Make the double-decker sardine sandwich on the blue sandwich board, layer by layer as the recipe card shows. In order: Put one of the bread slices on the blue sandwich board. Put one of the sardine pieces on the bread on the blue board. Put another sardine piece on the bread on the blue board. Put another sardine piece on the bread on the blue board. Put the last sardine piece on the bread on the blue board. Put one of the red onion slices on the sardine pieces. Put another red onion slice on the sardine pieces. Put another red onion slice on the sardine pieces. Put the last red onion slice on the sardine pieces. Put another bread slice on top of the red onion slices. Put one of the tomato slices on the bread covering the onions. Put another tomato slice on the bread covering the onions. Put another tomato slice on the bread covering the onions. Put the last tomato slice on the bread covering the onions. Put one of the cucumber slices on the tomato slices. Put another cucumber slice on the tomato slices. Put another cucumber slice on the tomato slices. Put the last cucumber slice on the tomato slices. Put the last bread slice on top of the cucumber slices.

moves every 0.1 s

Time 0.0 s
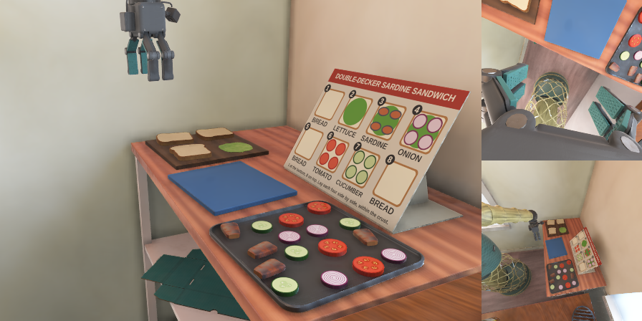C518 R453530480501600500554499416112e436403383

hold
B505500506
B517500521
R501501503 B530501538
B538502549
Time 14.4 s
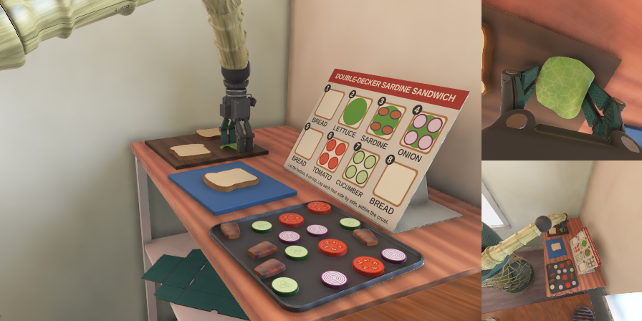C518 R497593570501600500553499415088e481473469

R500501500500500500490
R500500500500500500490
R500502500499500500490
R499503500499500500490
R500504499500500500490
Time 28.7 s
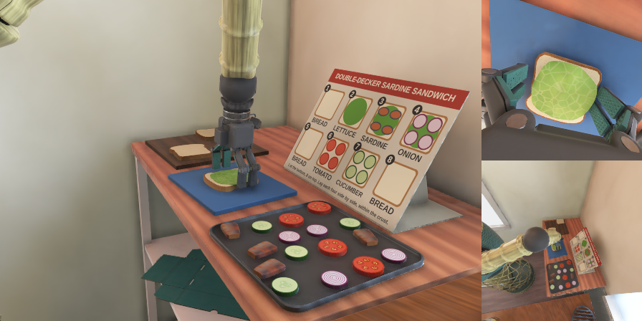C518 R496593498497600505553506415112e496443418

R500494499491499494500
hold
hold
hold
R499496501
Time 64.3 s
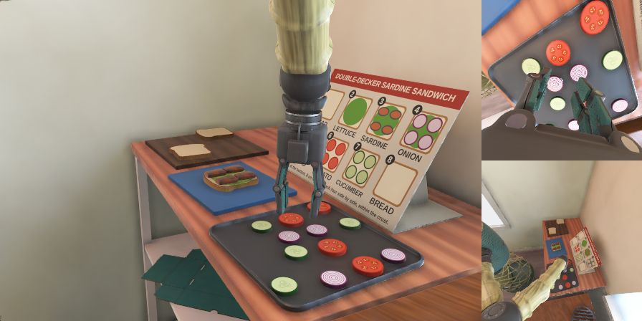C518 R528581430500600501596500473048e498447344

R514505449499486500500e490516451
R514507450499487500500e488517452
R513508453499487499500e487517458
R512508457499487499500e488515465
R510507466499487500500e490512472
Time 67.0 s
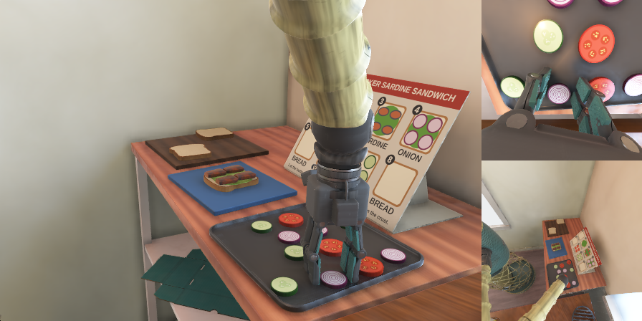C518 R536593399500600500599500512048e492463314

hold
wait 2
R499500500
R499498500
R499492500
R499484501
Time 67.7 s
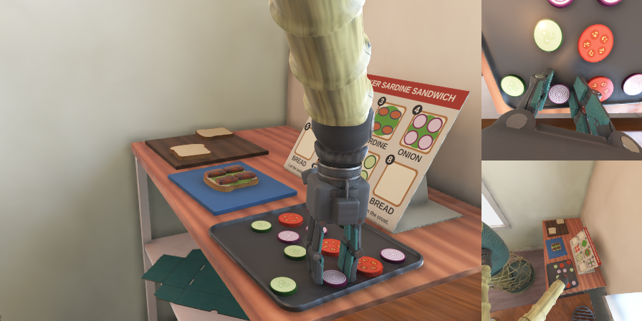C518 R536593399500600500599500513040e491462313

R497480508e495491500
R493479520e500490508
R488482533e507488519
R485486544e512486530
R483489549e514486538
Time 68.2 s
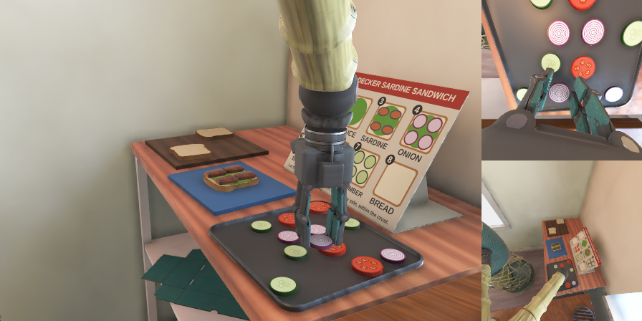C518 R532582412500600500599500512040e493456322

R481492550e514486542
R481493550e513486545
R482495551e512487546
R482496551e510488548
R482496551e509489548
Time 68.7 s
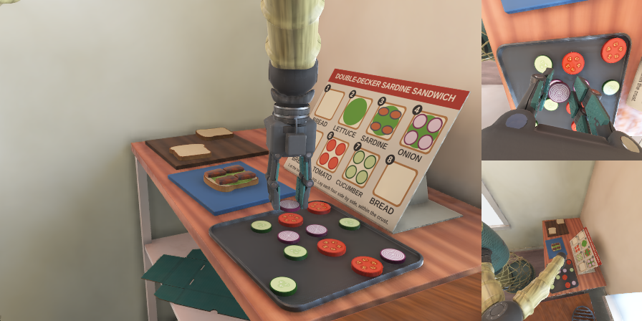C518 R522579440500600499599500513040e500448348

R482497551e507491548
R482498551e505493549
R482499551e504495549
R483498551e503496549
R482499551e501497549
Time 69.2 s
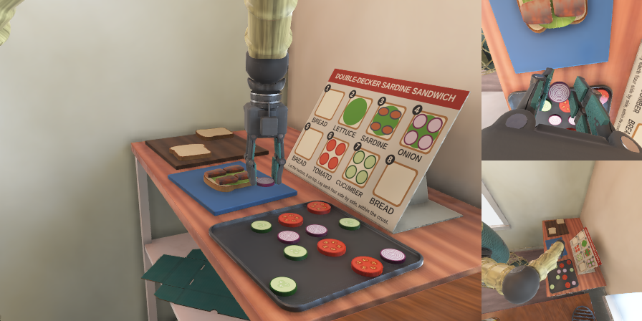C518 R512578467500600499599500513040e503443376

R482500551e499499548
R482500551e498501548
R483501551e497502547
R483502549e496504545
R483502546e494505542
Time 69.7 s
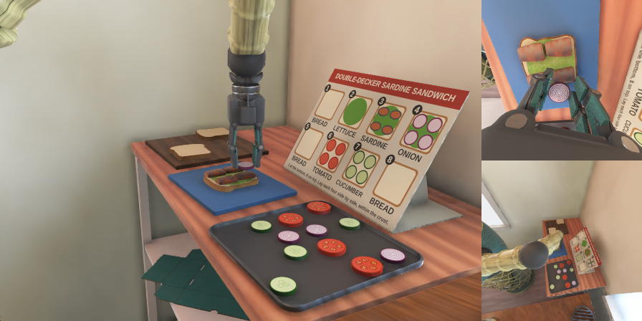C518 R502579495500600499599500513040e501444403

R486502539e494505535
R490502530e496505526
R494501519
R497501509
R499500504
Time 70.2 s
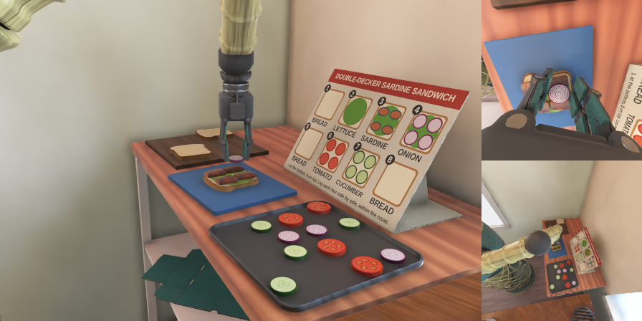C518 R497580509500600500599500513040e499446416

hold
R500500500
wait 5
R500500500
hold
hold
R500505500
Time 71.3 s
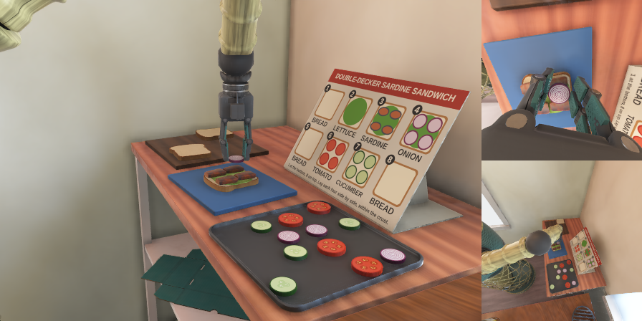C518 R497580510500600500599500513040e499446416

R500510500
R500510500
R500508500
R499505500
R499502500500500500507
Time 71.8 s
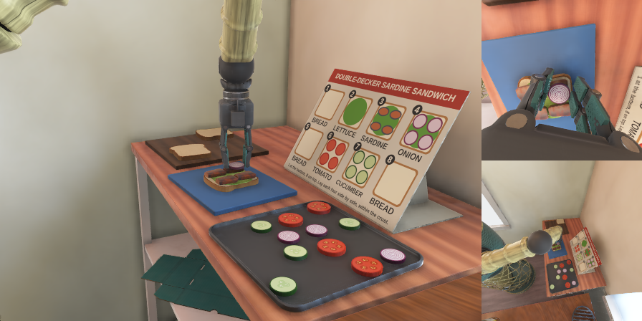C518 R497585510500600500599500513040e499448419

hold
hold
hold
R500499500
R500494500
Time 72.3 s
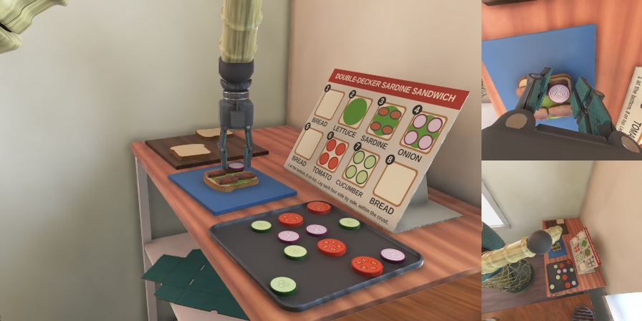C518 R497585510500600500599500513047e499448419

R500489499
R502485492500499500500e501494485
R505485482500498500500e503493475
R510489467500497500500e505492465
R513494457500497500500e506494458
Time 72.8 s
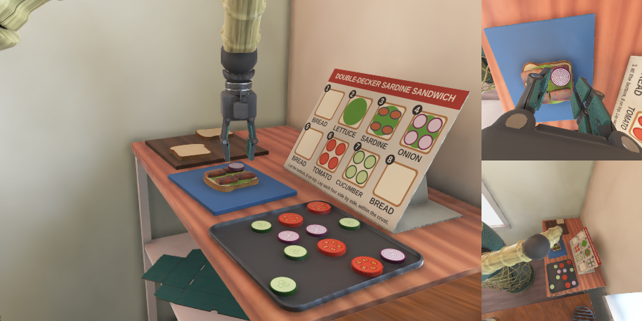C518 R500578501500600500599500515047e500445408

R514496453500496500500e506496454
R515499452499496500500e506499454
R515500453499496500500e505500454
R514501453500496500500e503502454
R514502452500497500500e502503453
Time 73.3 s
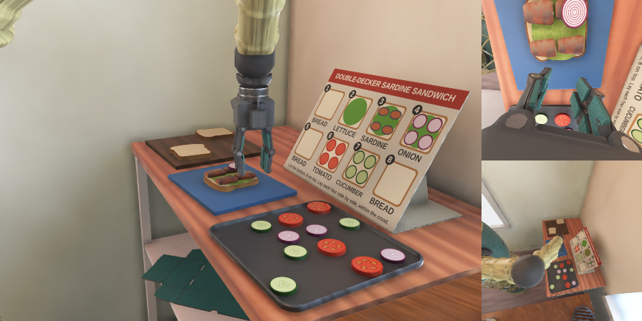C518 R508578475500600501597500523047e503444382

R514503452499497500500e501505454
R515505453499496500500e500507455
R515506454499496500500e498509454
R515507454499496499500e497511454
R514509453499496499500
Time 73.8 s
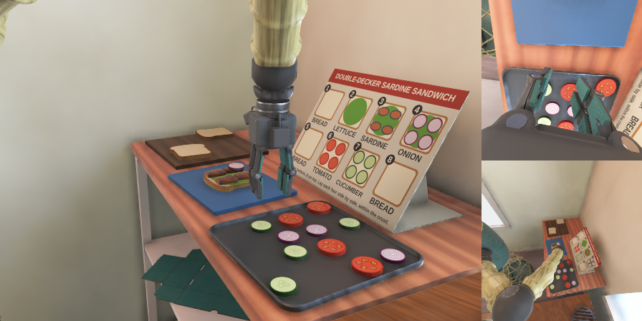C518 R516580449500600501596500530047e503449355

R513510456499496500500
R512512461499497500500
R509511470499497500500e497513473
R506509479499496500500
R504506488
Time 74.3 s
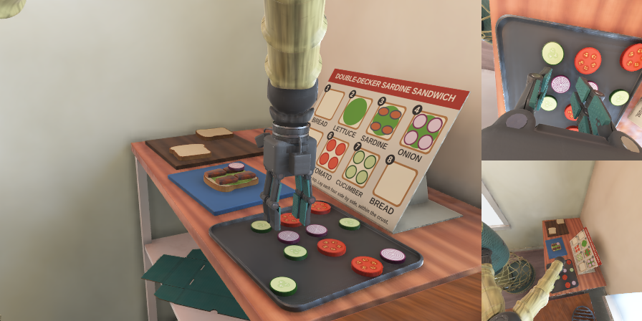C518 R522586430499600500593500536047e501456337

R502503496500498499500
hold
R499500500
hold
hold
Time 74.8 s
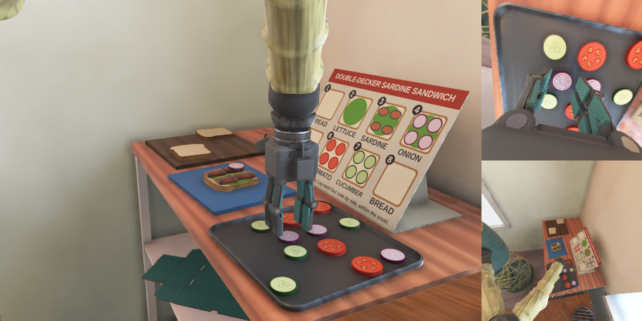C518 R523587429500600500592500538047e500456336

hold
hold
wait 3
R499506502
R500513502
R500514502
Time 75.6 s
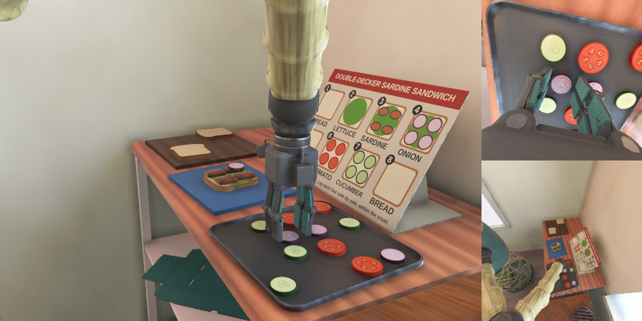C518 R523591429500600500592500538047e502457338

R499511501
R499506500e503505502
R499502500500500500500e502504499
hold
hold
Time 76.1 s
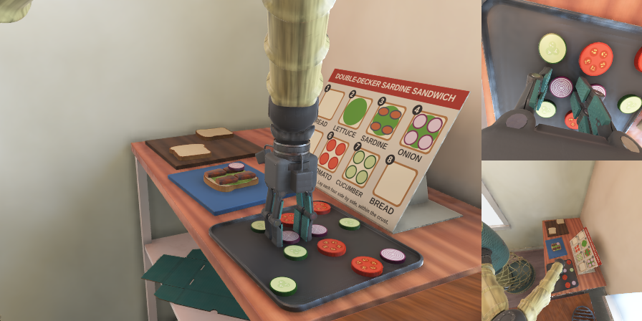C518 R523593429500600500593500538047e503458339

R500501500500500500490
R500501500500500500490
R500501500500500500490
R500502500
hold
R500499500
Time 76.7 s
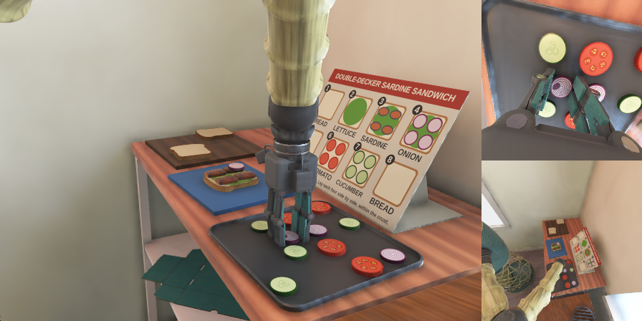C518 R523593429500600500593500538036e503458339

R500496500
R499489501500500500503
R498482502
R493478511500499500500e495491499
R487478522500498500497e498489510
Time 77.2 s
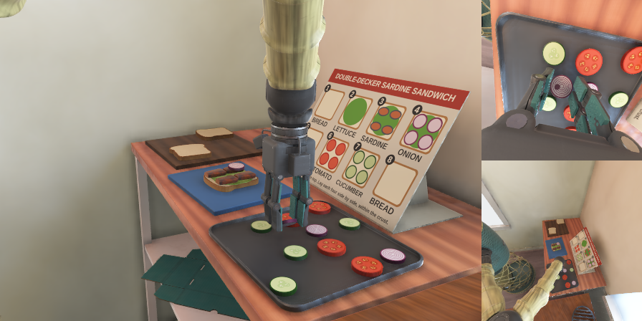C518 R521585432500600500592500539039e501455338

R482481533e501485526
R478486541500499500500e504483538
R475490545e505485544
R474493545500499501500e504487546
R475495545500498501500e503490547
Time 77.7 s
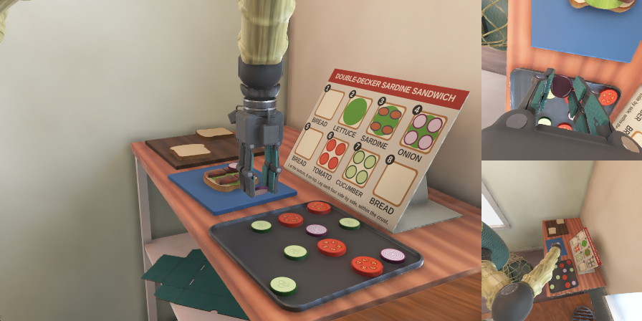C518 R510579453500600499591500541037e502447359

R475496546e502491547
R475498546501499500500e500493547
R475499546501499500500e499495548
R475500546501499500500e498497548
R475501545501499500500e497498547
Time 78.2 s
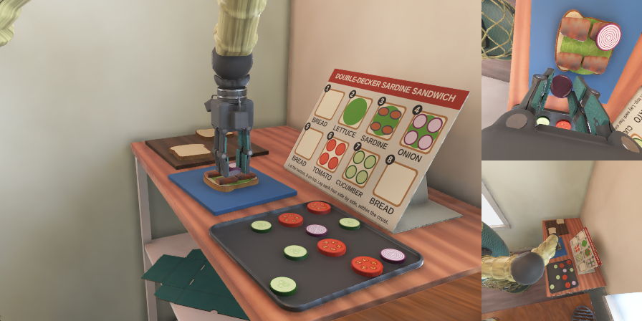C518 R495578480500600499590500543037e502443387

R477502542501498500500e496500544
R478502539e495502540
R483503532
R488504522500499501500
R493502512
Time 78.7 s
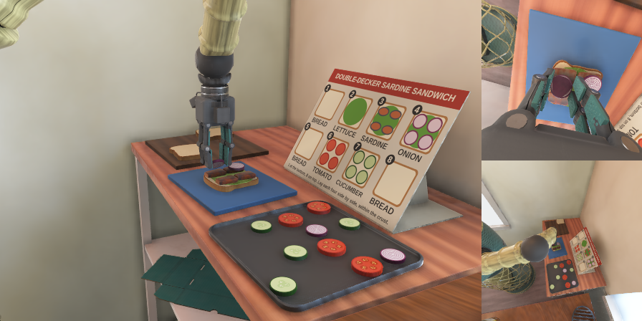C518 R485580497500600499589501545037e499443407

R497501505501499500500
R499500502
hold
hold
hold
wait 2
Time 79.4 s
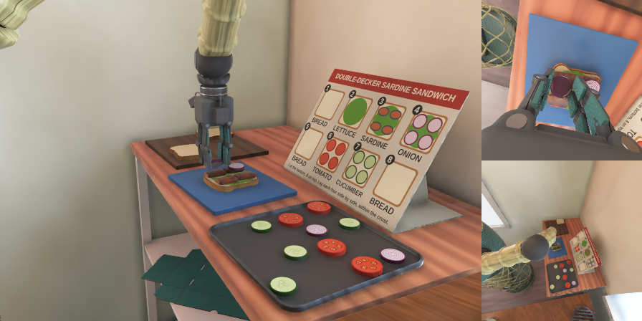C518 R485580498500600500589500546037e499443408

hold
hold
R500500499
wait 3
R499503501
R498506502
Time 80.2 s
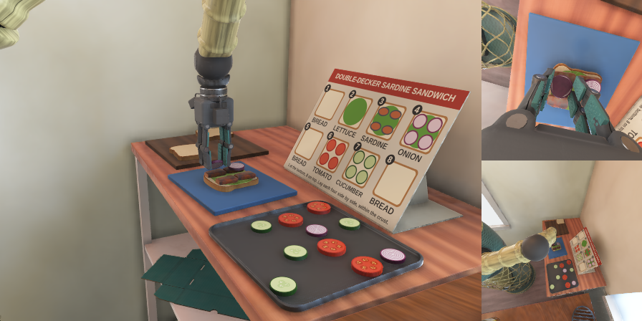C518 R485581498500600500589500546037e499444409

R499506501
R501504499
R501503498
R501504498
R501504498
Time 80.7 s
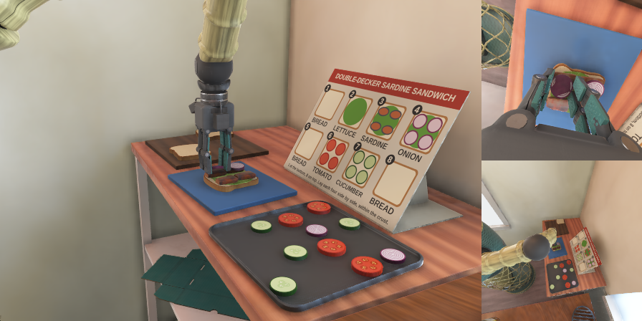C518 R485584498500600500589500546037e500445410

R500504499
R499503500
R499502501
R499501502
R499500502
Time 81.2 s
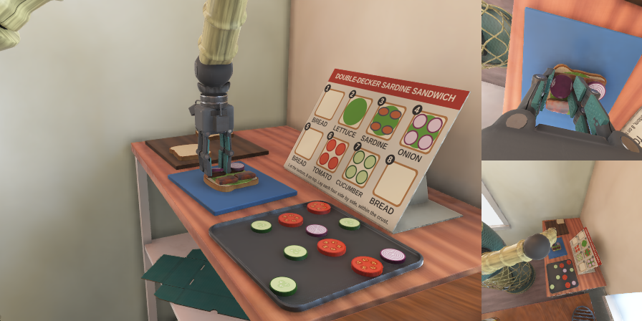C518 R485585498500600500589500546037e500445411

R499500502
hold
hold
hold
R500500500500500500510
hold
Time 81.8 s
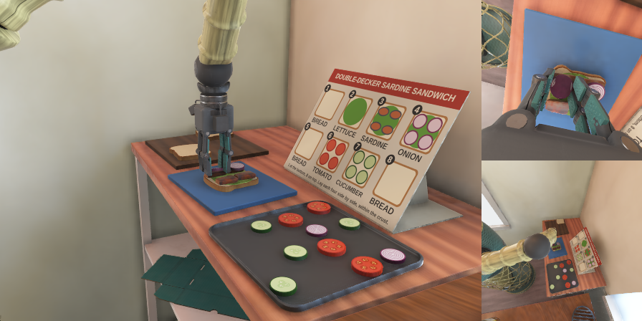C518 R485585498500600500589500546037e500445411

hold
hold
hold
hold
R499494500
